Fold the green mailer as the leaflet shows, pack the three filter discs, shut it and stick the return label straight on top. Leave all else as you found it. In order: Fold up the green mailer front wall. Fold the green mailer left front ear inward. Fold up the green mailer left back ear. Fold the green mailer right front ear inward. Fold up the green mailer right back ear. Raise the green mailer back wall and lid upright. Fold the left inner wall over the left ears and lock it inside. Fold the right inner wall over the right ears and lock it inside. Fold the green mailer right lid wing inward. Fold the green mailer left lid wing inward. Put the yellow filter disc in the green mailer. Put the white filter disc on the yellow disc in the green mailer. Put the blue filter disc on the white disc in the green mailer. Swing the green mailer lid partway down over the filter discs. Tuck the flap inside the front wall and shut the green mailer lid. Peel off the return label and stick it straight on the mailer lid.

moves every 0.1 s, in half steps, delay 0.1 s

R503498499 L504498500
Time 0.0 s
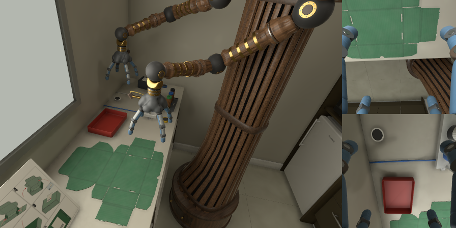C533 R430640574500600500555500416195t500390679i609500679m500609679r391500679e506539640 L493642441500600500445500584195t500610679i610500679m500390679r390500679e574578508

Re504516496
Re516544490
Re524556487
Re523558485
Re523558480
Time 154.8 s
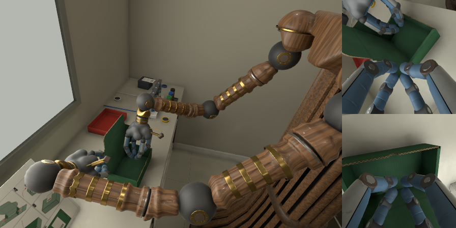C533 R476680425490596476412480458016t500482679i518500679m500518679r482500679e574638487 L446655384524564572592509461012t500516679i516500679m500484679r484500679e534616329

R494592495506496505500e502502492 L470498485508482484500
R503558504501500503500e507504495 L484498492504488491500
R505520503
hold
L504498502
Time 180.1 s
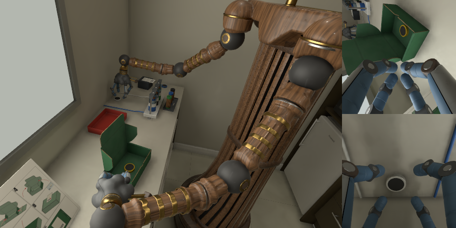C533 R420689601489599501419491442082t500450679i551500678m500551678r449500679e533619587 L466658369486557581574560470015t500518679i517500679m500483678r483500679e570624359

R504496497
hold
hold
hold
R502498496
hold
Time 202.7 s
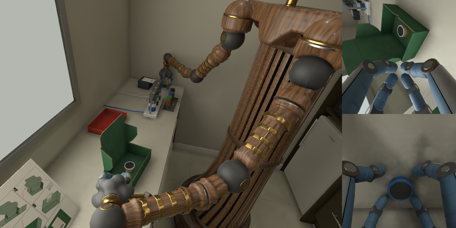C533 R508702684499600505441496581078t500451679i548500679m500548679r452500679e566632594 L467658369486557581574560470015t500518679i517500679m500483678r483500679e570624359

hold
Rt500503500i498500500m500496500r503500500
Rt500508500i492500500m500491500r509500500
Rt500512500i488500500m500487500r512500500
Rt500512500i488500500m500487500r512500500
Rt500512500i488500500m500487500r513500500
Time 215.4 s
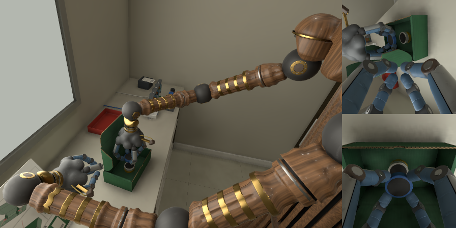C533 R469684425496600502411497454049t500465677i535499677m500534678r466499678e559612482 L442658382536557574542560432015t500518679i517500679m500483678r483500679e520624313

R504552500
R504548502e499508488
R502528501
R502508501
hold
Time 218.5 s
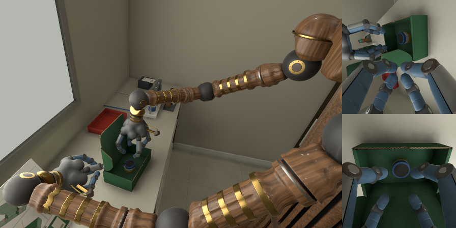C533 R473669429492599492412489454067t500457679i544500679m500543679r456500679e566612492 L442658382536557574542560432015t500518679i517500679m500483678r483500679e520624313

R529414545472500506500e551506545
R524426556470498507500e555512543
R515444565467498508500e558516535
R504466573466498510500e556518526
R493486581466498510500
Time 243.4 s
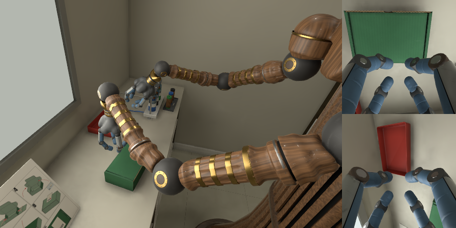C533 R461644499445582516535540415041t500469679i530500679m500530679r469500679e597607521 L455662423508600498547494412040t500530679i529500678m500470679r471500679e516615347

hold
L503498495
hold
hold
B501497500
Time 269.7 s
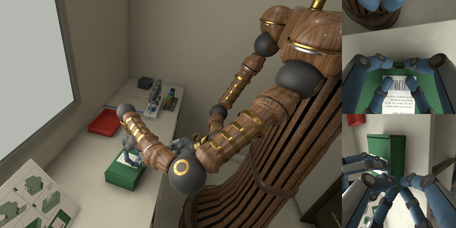C533 R516671417433571522528552419014t500483679i517500679m500517679r484500679e592649498 L486683421529595492544479413040t500530679i530500679m501470679r469502679e526605343

R510486521t500485500i515500500m500515500r485500500 L504432493r497498501e469434478
R511484523t500486500i515500500m500515500r485500500 L503420479m500501500r502499499e469412463
R508484524 L507424463r504500498e486426455
R508484524m500505501 L510434449e506450452
R509484522 L510440440e510442447
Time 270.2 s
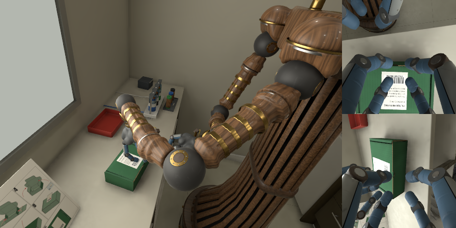C533 R518668421433571521528552419047t500466679i533500678m500533678r467500678e596651500 L487668416529595491544478413041t500530679i530500679m500469679r468500680e522590335

R509486522 L509444437e510432447
R507488521 L509452446e515452456
R506492514 L508472470e508478479
R504496506 Le499494497
hold
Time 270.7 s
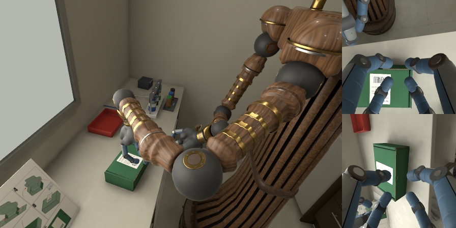C533 R520664426433571522528552419050t500465679i535500679m500535679r465500678e600653502 L488655401529595492544479413040t500530679i530500679m500470679r470500679e526578322

L501500503
hold
hold
R504500500
L505498503
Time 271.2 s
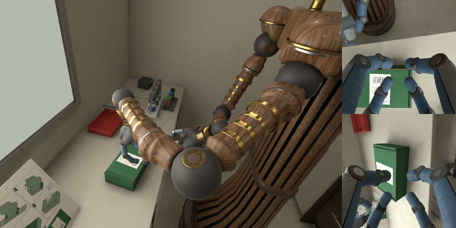C533 R519665426433571522528552419050t500465679i535500679m500535679r465500678e600653502 L488655401530595491543478413040t500530679i530500679m500470679r470500679e526578322

hold
hold
L481514524
L460530545
L450536556
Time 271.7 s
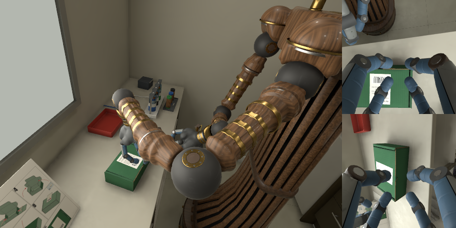C533 R520665426433570522528552419050t500465679i535500679m500535679r465500678e600653502 L486658405530595492543479412040t500530679i530500679m500470679r470500679e522580328

L449534553
L452534552
L455536551e465508567
L456540549
L457544546498502504500
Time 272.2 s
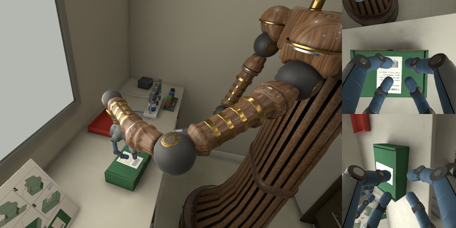C533 R519665426433571522528552419050t500465679i535500679m500535679r465500678e600652502 L472668419531595491543478413040t500530679i530500679m500470679r470500679e512583346

L461550543
L465552539
L480540523
L494526508
L500518500
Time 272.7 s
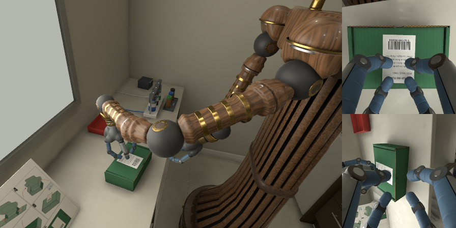C533 R519665426433571522528552419050t500465679i535500679m500535679r465500678e600652502 L463681428530595490543477412040t500530679i530500679m500470679r470500679e509588359

L502514501
L502508501m499500500
hold
Lm498498501
Lr498498501
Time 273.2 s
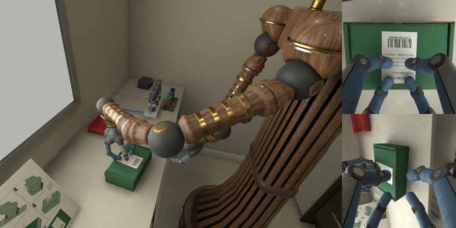C533 R520665426433570522528552419050t500465679i535500679m500535679r465500678e600652502 L463682428529595490543478412038t500530679i530500679m502472678r472501678e509589359

hold
Lm497497502r498497502
Lr497497502
Lm496496502
L504500500
L505466494m496496502r496497502e495478488
L510428485m496496502
L518412464m501500500r500501500
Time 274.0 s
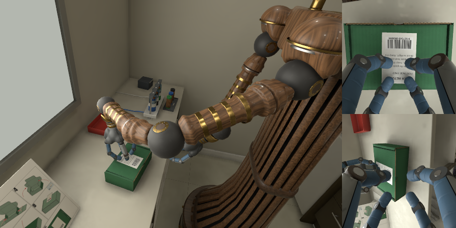C533 R519665426433571522528552419050t500465679i535500679m500535679r465500678e600653502 L463678427529595490543478412041t500530679i530500679m498469680r469499680e509585355

L528420447m502502499
L535430435r502501499e524472429
L535434430e526468428
L535438430e530470430
L530442435e531472437
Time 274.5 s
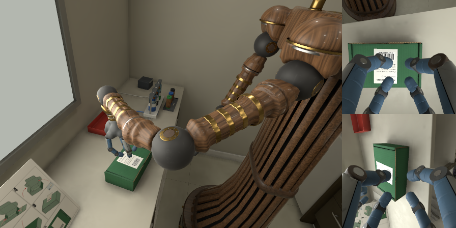C533 R520665426432570522528552419050t500465679i535500679m500535679r465500678e600653502 L469660413528595491543478412040t500530679i530500679m499470679r470500679e514578339

L520462459
L509486487
hold
hold
L504498502500500500500
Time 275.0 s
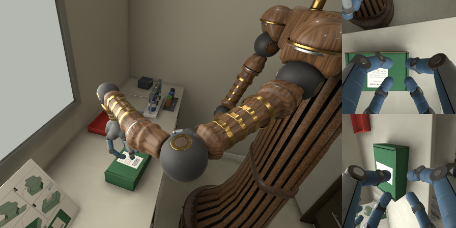C533 R519665426433571522528552419050t500465679i535500679m500535679r465500678e600652502 L473652404529595490543478412040t500530679i530500679m499470679r470500679e518574330

hold
hold
hold
hold
hold
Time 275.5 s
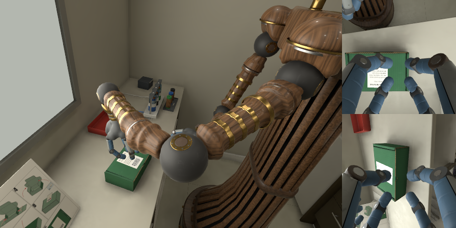C533 R520665426433570522528552419050t500465679i535500679m500535679r465500678e600652502 L474652403529595491543478412040t500530679i530500679m499470679r470500679e518575330

hold
hold
hold
hold
hold
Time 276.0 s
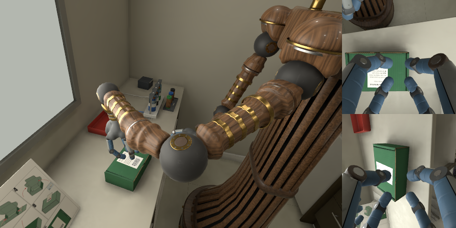C533 R519665426433571522528552419050t500465679i535500679m500535679r465500678e600652502 L473652404529595491543478412040t500530679i530500679m499470679r470500679e518575330

hold
hold
hold
hold
hold
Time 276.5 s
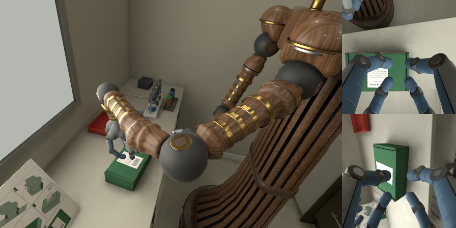C533 R519665426433571522528552419050t500465679i535500679m500535679r465500678e600652502 L473652404529595491543478412040t500530679i530500679m499470679r470500679e518575330

done
